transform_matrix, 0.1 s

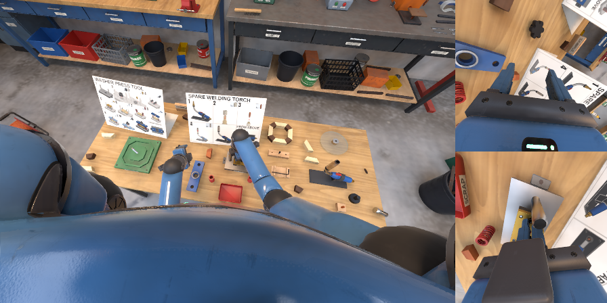R 473 19 63, 0 0 -100, 87 49 0, 9. L 421 282 137, 63 12 -77, 71 31 63, 65. Base. Camera 91 10 923, 43 7 -90, 17 -99 0
right matrix: -0.490 0.872 0.000 0.473 0.872 0.490 0.005 0.019 0.004 0.003 -1.000 0.063; gripper: 0.009
left matrix: -0.319 0.709 0.629 0.421 0.941 0.314 0.124 0.282 -0.110 0.631 -0.768 0.137; gripper: 0.065
base: 0.000 0.000 0.000

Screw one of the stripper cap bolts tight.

right matrix: -0.006 1.000 0.002 0.469 1.000 0.006 0.004 0.019 0.004 0.002 -1.000 0.064; gripper: 0.000
left matrix: -0.318 0.708 0.630 0.421 0.942 0.313 0.122 0.282 -0.111 0.632 -0.767 0.137
